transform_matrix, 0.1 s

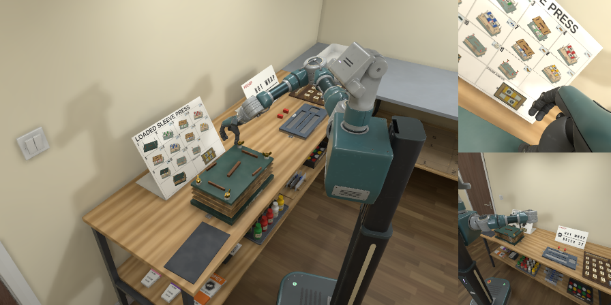R 514 -301 149, -1 0 -100, 93 -38 -1, 43, tips 16 16 125, 24 74 125, 7 74 125, -10 40 66, -21 40 59. Base. Camera 190 928 1062, 20 -76 -61, -97 -26 0
matrix: 0.379 0.926 -0.006 0.514 0.926 -0.379 0.000 -0.301 -0.003 -0.006 -1.000 0.149; gripper: 0.043; thumb: 0.016 0.016 0.125; index: 0.024 0.074 0.125; middle: 0.007 0.074 0.125; ring: -0.010 0.040 0.066; little: -0.021 0.040 0.059
base: 0.000 0.000 0.000

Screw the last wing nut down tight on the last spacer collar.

matrix: 0.370 0.929 0.000 0.510 0.929 -0.370 0.002 -0.323 0.002 0.000 -1.000 0.149; gripper: 0.040; thumb: 0.015 0.019 0.124; index: 0.023 0.075 0.125; middle: 0.006 0.073 0.125; ring: -0.010 0.041 0.065
